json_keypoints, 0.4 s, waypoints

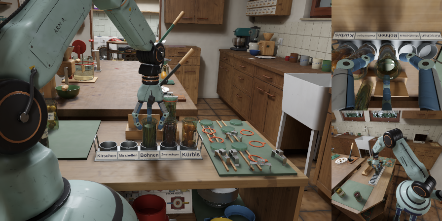R -299 -490 113, 0 -1 -100, 87 -50 0, 65, tips 0 -41 147, 35 20 147, -36 21 147. Base. Camera -261 451 465, -10 -95 -30, -100 9 3
{"arm": {"points": [-299.3, -489.0, 233.3, -336.5, -468.8, 113.2, -262.2, -511.2, 113.5], "thumb": [0.0, -40.5, 146.7], "index": [35.3, 20.0, 146.6], "middle": [-35.6, 20.6, 146.6]}, "base": [0.0, 0.0, 0.000]}

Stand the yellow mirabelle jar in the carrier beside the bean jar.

{"arm": {"points": [-284.7, -496.6, 266.0, -321.9, -476.3, 145.9, -247.8, -518.7, 146.1], "thumb": [0.0, -40.3, 146.3], "index": [35.1, 20.1, 146.6], "middle": [-35.3, 20.7, 146.5]}, "base": [0.1, 0.0, 0.000]}
